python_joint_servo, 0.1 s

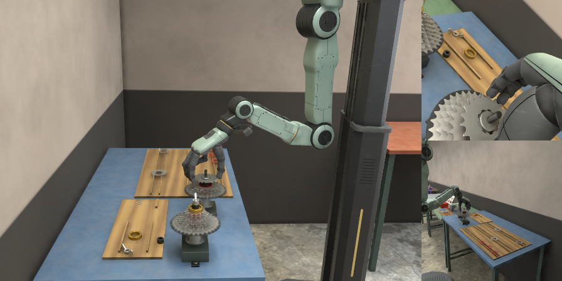R joints -26 -12 129 -1 -79 1, 432 191 153, 1 1 -100, 91 42 2, 77, tips 19 7 148, 31 103 150, 9 104 150, -13 50 72. Torso joints 752. Base. Camera 298 1452 678, 9 -95 -30, -99 -10 2
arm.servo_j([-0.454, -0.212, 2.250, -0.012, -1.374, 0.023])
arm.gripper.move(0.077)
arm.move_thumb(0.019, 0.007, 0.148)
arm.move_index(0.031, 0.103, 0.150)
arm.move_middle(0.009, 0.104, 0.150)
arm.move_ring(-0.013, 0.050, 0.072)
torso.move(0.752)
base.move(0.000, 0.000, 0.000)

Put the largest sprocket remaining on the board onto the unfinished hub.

arm.servo_j([-0.454, -0.219, 2.233, -0.012, -1.351, 0.024])
arm.gripper.move(0.063)
arm.move_thumb(0.019, 0.012, 0.149)
arm.move_index(0.030, 0.100, 0.150)
arm.move_middle(0.008, 0.101, 0.150)
arm.move_ring(-0.013, 0.050, 0.071)
